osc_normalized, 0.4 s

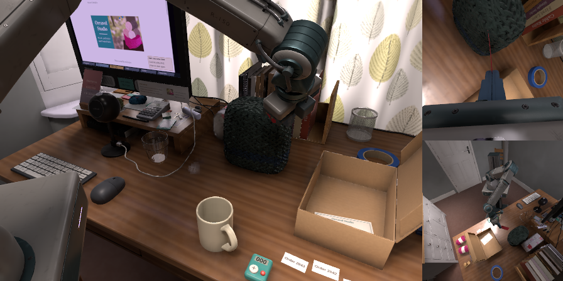R 625 223 235, 29 49 -82, 88 19 43, 0. Camera 308 -265 524, 22 83 -52, 96 -29 -4

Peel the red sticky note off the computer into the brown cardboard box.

[0.439, -0.340, -0.192, -0.190, -0.234, -0.039, 1.00]
